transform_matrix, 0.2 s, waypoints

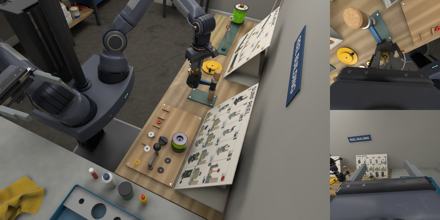R 215 -309 413, 99 13 -7, 13 -99 -2, 110. L 463 246 158, 0 0 -100, -59 -80 0, 24. Base. Camera 624 -494 802, -24 57 -79, 91 41 2
right matrix: 0.072 0.127 0.989 0.215 -0.011 -0.992 0.128 -0.309 0.997 -0.020 -0.070 0.413; gripper: 0.110
left matrix: 0.804 -0.594 -0.001 0.463 -0.594 -0.804 0.002 0.246 -0.002 -0.001 -1.000 0.158; gripper: 0.024
base: 0.000 0.000 0.000

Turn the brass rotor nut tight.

right matrix: 0.072 0.127 0.989 0.215 -0.012 -0.992 0.128 -0.309 0.997 -0.021 -0.070 0.413
left matrix: 0.623 -0.782 -0.001 0.463 -0.782 -0.623 0.002 0.246 -0.002 -0.001 -1.000 0.158; gripper: 0.014
base: 0.000 -0.001 0.000
